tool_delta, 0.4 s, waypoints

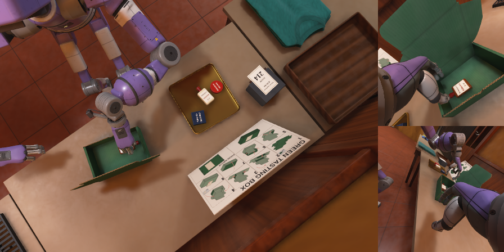R -612 1041 57, 17 98 4, 97 -18 18, 58, tips 15 11 124, 24 83 126, 6 83 125, -10 40 66. L -248 1054 103, 1 100 1, -29 0 96, 50, tips 15 -14 124, 24 -79 125, 6 -79 125, -10 -41 65. Base. Camera 1179, 0 99 15, 100 0 0

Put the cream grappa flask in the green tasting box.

R500500500500500500501t500500500i500500500m500500500r500500500 L342542504496498554501t500500500i500499500m500500500r500500500 B500500500
